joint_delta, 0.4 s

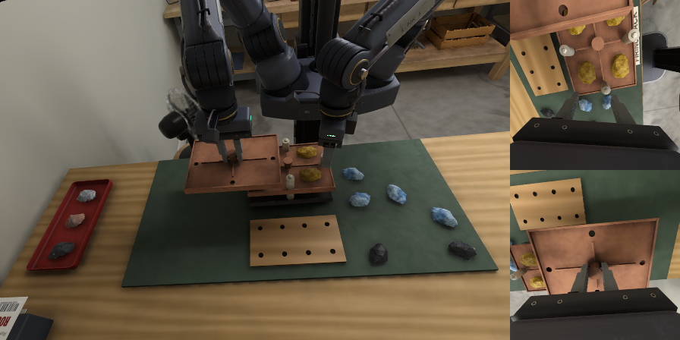R joints 9 23 4 96 -25 62 7, 465 -295 179, 0 0 -100, 0 -100 0, 23. L joints -24 51 20 83 -34 66 -49, 452 -69 151, 0 -1 -100, -96 28 0, 60. Torso joints 533. Base. Camera 875 -195 615, -64 -8 -77, 0 99 -11

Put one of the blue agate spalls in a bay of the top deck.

R411497545582478478662477 L644473522533452477274488 T501 B500500500
